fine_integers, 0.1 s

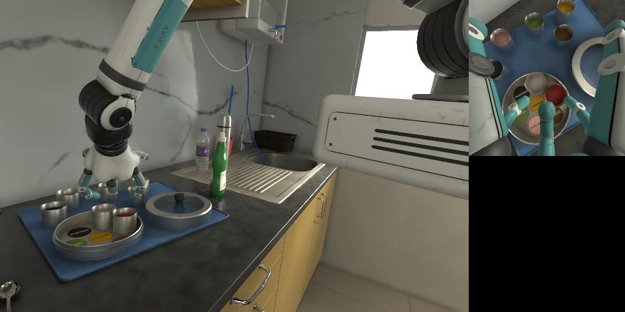R 623 265 963, 52 -24 -82, -85 -24 -47, 104, tips 0 -118 127, 112 -36 130, 24 33 147, 12 -17 93, -39 -13 147. Base. Camera 7 502 1204, 68 -70 -22, -70 -71 9
62259,26504,96317,-21960,18313,-8716,10374,0,-11840,12690,11178,-3613,12964,2378,3285,14682,1200,-1683,9333,-3899,-1265,14663,0,0,0

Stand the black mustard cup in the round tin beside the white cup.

66191,29716,96662,-22343,17806,-8527,10424,0,-11819,12763,11206,-3616,12941,2392,3286,14686,1204,-1687,9419,-3914,-1261,14657,-10,-27,0
